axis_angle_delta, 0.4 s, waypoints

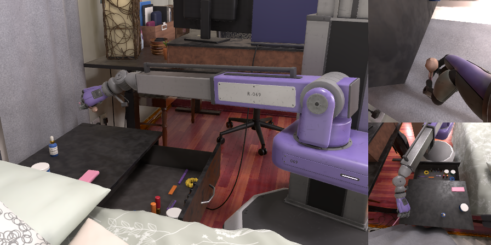R 125 -977 245, -22 -79 -57, 97 -23 -5, 0, tips 18 37 104, 20 57 104, 7 32 70, -8 29 65, -16 31 57. Camera 1079 285 754, -74 -57 -36, -61 79 0

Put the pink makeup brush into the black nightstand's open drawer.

position: 0.0 0.0 8.9; thumb: 0.0 0.3 -0.2; index: 0.1 -0.5 -0.3; middle: 0.0 0.0 0.0; ring: 0.0 0.0 -0.1; little: 0.0 -0.1 0.1
